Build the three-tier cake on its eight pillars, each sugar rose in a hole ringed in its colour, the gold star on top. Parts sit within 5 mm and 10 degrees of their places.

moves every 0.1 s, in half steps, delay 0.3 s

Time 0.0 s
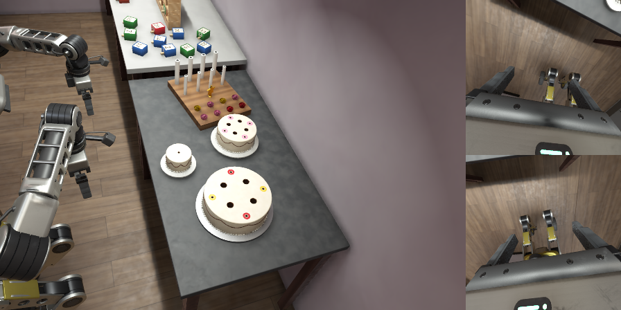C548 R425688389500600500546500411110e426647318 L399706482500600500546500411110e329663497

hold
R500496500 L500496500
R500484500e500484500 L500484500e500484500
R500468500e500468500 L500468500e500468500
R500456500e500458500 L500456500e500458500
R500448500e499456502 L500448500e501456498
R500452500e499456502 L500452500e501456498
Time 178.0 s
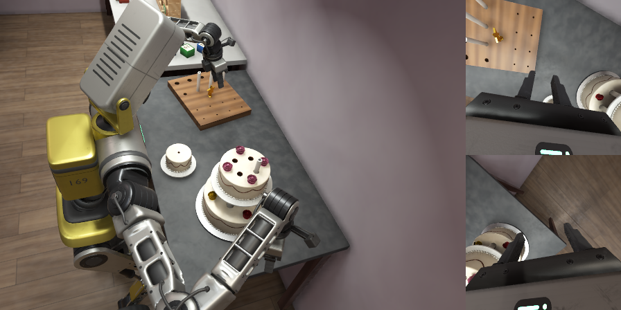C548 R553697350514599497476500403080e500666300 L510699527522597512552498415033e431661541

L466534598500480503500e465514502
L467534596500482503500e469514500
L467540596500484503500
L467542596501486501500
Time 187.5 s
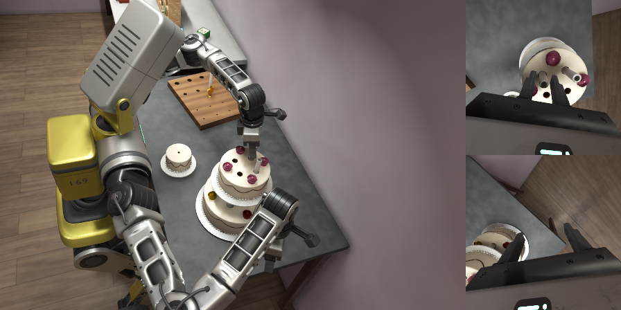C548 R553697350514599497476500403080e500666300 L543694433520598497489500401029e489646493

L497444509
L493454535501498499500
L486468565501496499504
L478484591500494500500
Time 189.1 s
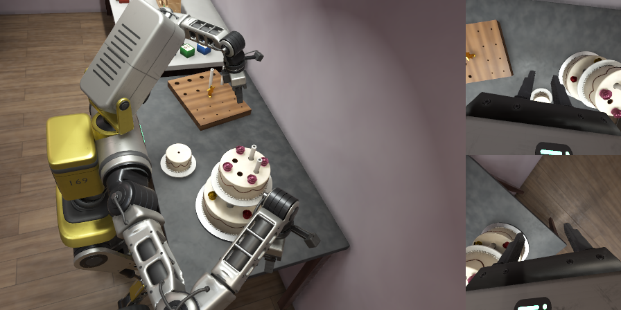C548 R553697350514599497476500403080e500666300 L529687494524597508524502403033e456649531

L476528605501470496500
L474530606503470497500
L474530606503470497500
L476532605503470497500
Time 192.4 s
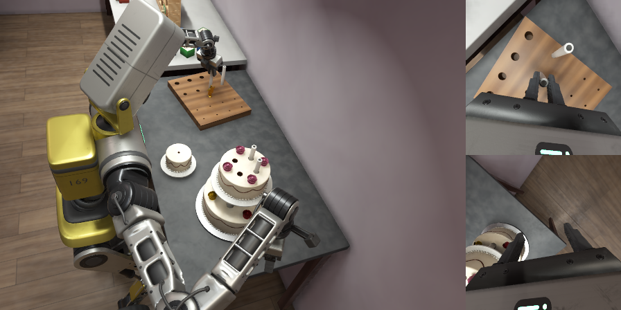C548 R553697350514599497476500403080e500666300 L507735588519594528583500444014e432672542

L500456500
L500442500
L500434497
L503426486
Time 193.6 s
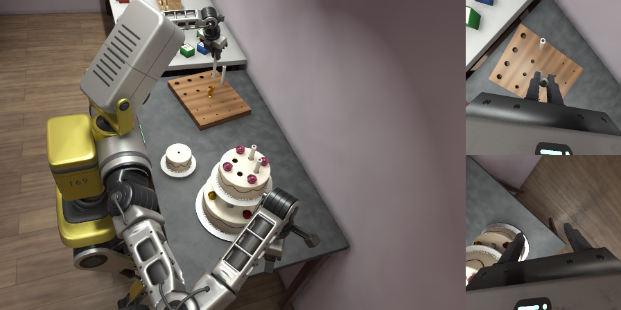C548 R553697350514599497476500403080e500666300 L510701570522594527578500438014e428662542

L517456397500524500500
L517458397499526501500e521474493
L519460395497526500500e527468490
L517462394499528499500
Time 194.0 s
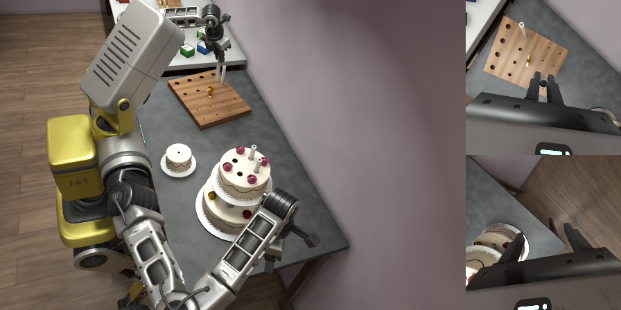C548 R553697350514599497476500403080e500666300 L513690549525594524568501427014e431658541

L519464392500530500500
L519464392499530501500
L519466392499530501500
L517468391500530500500e544466476
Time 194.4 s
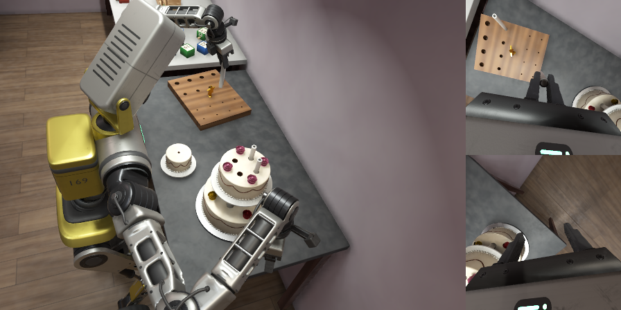C548 R553697350514599497476500403080e500666300 L517682527530594518552500415014e437652539

L517470391500530500500e545464471
L517470391499530499500e548466468
L519472390499530499500e552470464
L519474390500530500500e555470458
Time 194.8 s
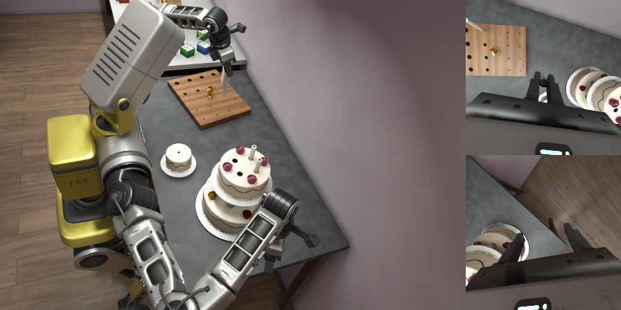C548 R553698350514599497476500403080e500666300 L521675503532594512532501405014e447645533

L519476390500530500500e555470453
L517476391499528501500e553470449
L517478391497526500500e552474444
L517482388499524499500e552476439
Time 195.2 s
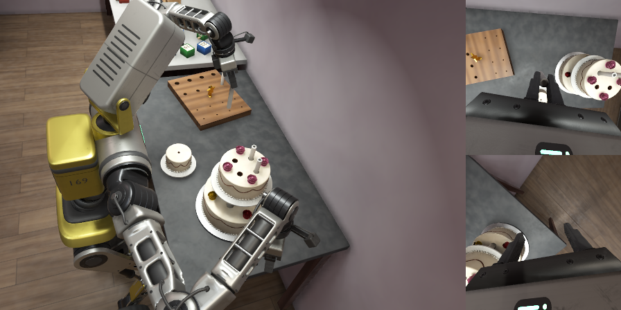C548 R553698350514599497476500403080e500666300 L525669480534594504510501401014e458638524

L517486388500524500500e552478433
L517488388500522500500
L517492388499518499500
L517500388499516499500
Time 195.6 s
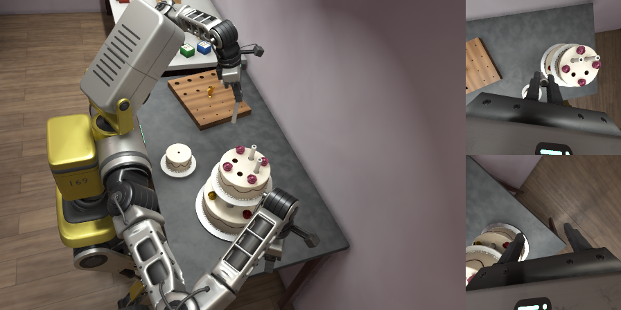C548 R553697350514599497476500403080e500666300 L528665456534594497491500400014e469633511

L517508391499514499500
L516524398500510500500
L515540411500506500500
L511548441500504500500
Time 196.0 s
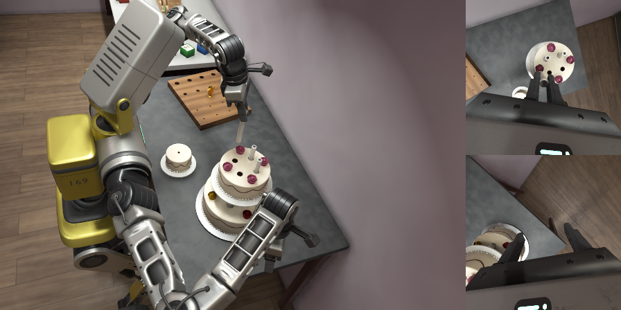C548 R553697350514599497476500403080e500666300 L532664432533594493478500402014e479630494

L504546470e511510486
L500528492499502499500
hold
hold
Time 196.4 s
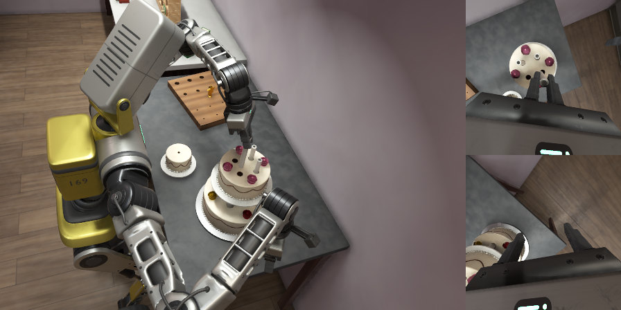C548 R553698350514599497476500403080e500666300 L535672416532594492474500403014e485633484

hold
L499504501
L499508501
L499516501
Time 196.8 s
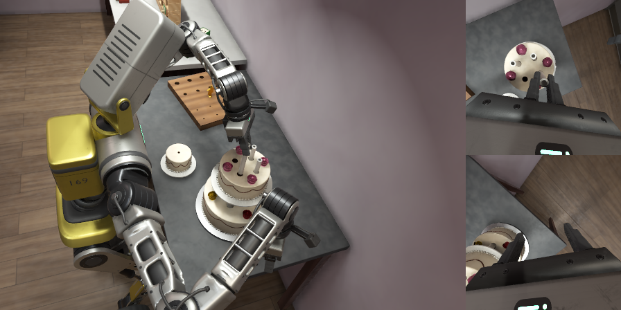C548 R553697350514599497476500403080e500666300 L534674416533594491473500404014e485633485

L499526501
L500544500
L500558500
L500570500
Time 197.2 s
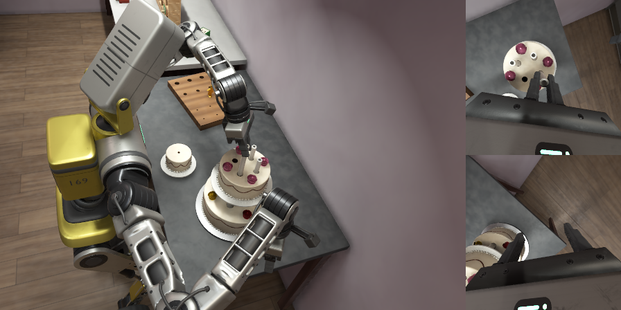C548 R553697350514599497476500403080e500666300 L534678416533594491473500404014e485634486

L500572500
L500566500
L500556500
L500536500
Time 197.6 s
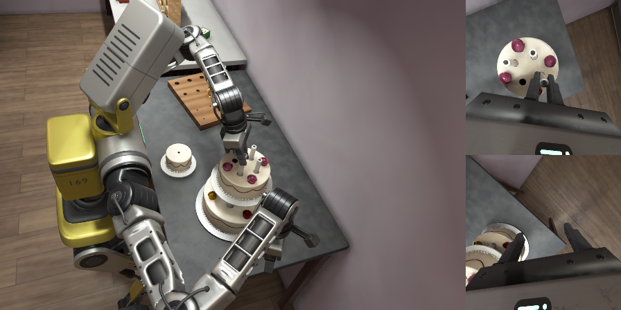C548 R553697350514599497476500403080e500666300 L534689416533594491473500404014e488639487

hold
L500510500
L500500500
L500498500
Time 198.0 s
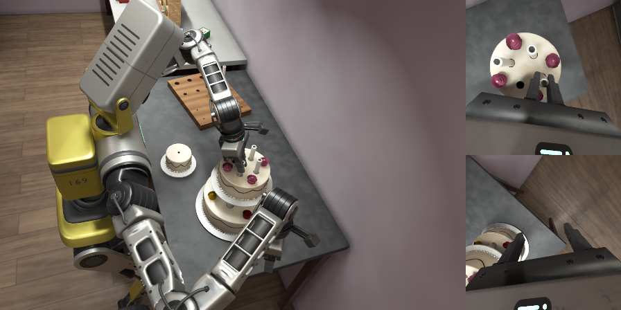C548 R553697350514599497476500403080e500666300 L534694416534594491473500404014e489641488

hold
hold
hold
L500498500500500500515
hold
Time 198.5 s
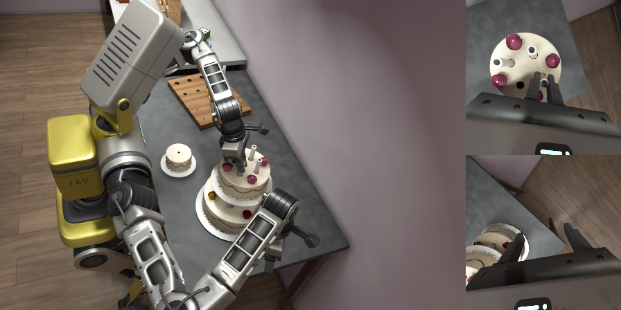C548 R553697350514599497476500403080e500666300 L534694416533594491473500404014e489641488

hold
hold
L500498500
L500480500
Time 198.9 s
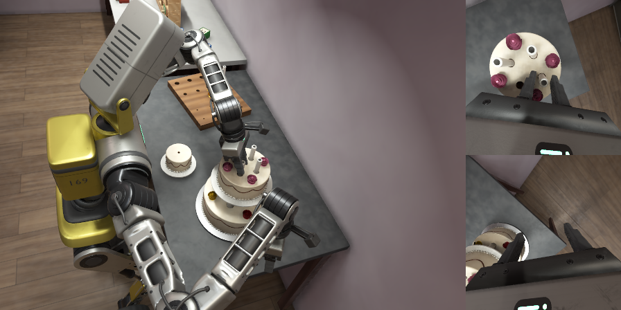C548 R553697350514599497476500403080e500666300 L534694416533594491473500404029e489641488

L500458500
L500444503
L499444510
L497454534500498500500e479478521
L496468564500496500504
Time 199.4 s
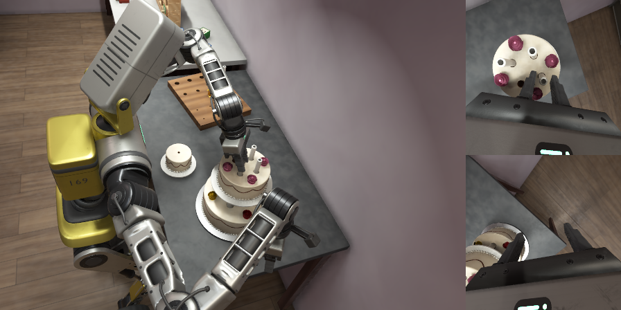C548 R553697350514599497476500403080e500666300 L534687416533594491473500404029e487638487

L495482591500494500500
L492496605500492500500
L493506610501488499500
L493512610501486499500
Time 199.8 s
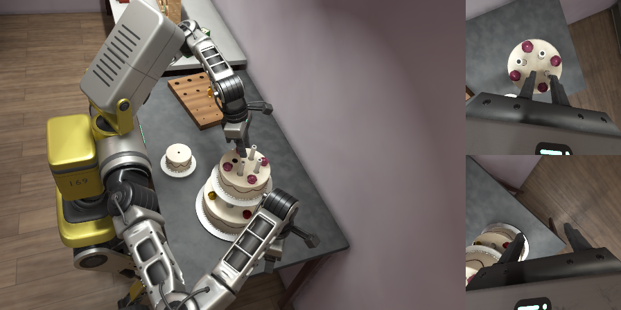C548 R553697350514599497476500403080e500666300 L533679428534594492476500403033e482635497

L494514609501484499500e450512571
L494516609501480499500
L494516609501478499500
L493518610501476499500
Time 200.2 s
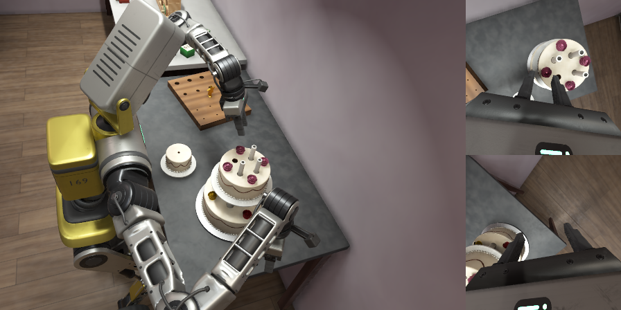C548 R553697350514599497476501403080e500666300 L532681449535593495483500401033e472639514

L493520610503476497500
L493520610503474497500
L494522609503472497500
L493522608501472496500e447522534
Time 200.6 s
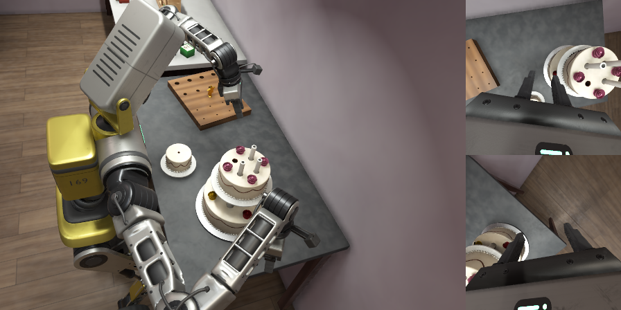C548 R553697350514599497476501403080e500666300 L531684472537593501500501400033e461644526

L493522608501472496500e447520532
L491522609500470497500e451522527
L493524610501470499500
L493526610503470497500
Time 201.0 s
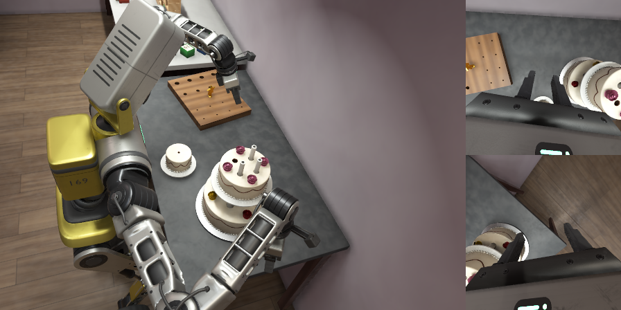C548 R553697350514599497476500403080e500666300 L529689498539592511522502403033e450649534

L491526609503470497500
L491528609501472496500
L493528608501472496500
L493528608503472497500
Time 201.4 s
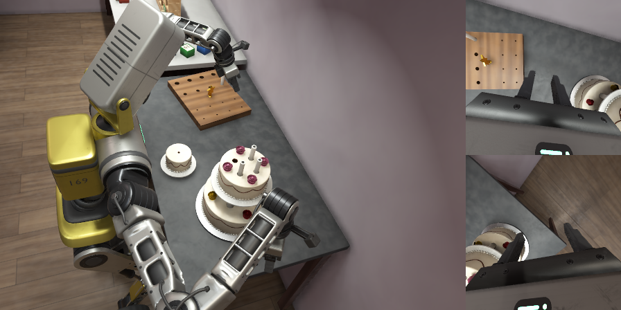C548 R553697350514599497476500403080e500666300 L527695522537591520543502410033e441655539

L491528606503474497500e483514506
L491530606501474496500e484510504
L491530606501476496500
L491530606501478499500
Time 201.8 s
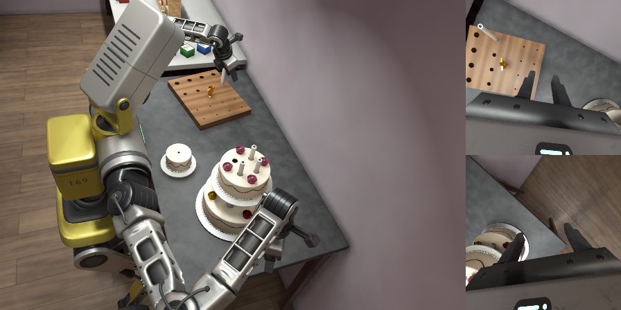C548 R553697350514599497476500403080e500666300 L526700542534590527559502419033e436659541

L491534603501480499500
L492536602501482499500
L492540602501484499500
L494542600501488499500
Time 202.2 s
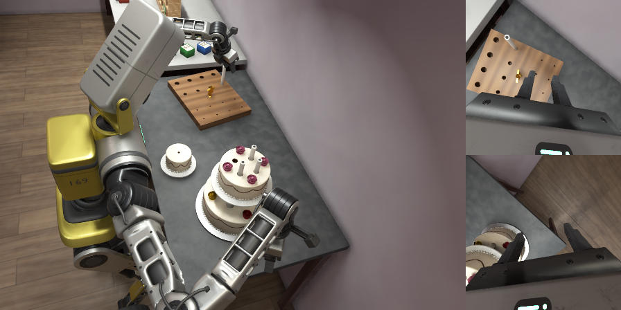C548 R553697350514599497476500403080e500666300 L523708567531589534573501432033e435662541

L492546596501492499500
L492550585501494499500
L496548561501496499500
L500540534
